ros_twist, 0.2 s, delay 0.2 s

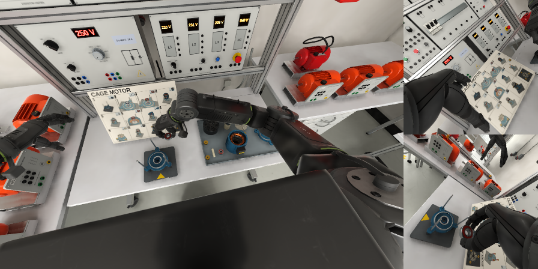R 411 67 246, 0 -1 -100, 29 96 -1, 26, tips 13 19 104, 20 58 105, 5 58 105, -9 35 47, -18 35 43. L 430 382 337, 38 -18 -91, -82 38 -42, 81, tips 13 10 103, 18 -89 104, 3 -90 105, -11 -90 102, -24 -88 86. Base. Camera 118 -12 720, 49 -10 -87, -20 -98 0

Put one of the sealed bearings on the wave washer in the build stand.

right_twist: {linear: {x: -0.032, y: 0.141, z: -0.089}, angular: {x: -0.02, y: 0.01, z: 0.56}}
right_gripper: {position: 0.012}
right_thumb: {thumb_x: 0.000, thumb_y: 0.000, thumb_z: 0.000}
right_index: {index_x: 0.000, index_y: 0.000, index_z: 0.000}
right_middle: {middle_x: 0.000, middle_y: 0.000, middle_z: 0.000}
right_ring: {ring_x: 0.000, ring_y: 0.000, ring_z: 0.000}
right_little: {little_x: 0.000, little_y: 0.000, little_z: 0.000}
left_twist: {linear: {x: 0.000, y: 0.000, z: 0.000}, angular: {x: 0.00, y: 0.00, z: 0.00}}
left_gripper: {position: 0.081}
left_thumb: {thumb_x: 0.000, thumb_y: 0.000, thumb_z: 0.000}
left_index: {index_x: 0.000, index_y: 0.000, index_z: 0.000}
left_middle: {middle_x: 0.000, middle_y: 0.000, middle_z: 0.000}
left_ring: {ring_x: 0.000, ring_y: 0.000, ring_z: 0.000}
left_little: {little_x: 0.000, little_y: 0.000, little_z: 0.000}
cmd_vel: {linear: {x: 0.000, y: 0.000}, angular: {z: 0.00}}
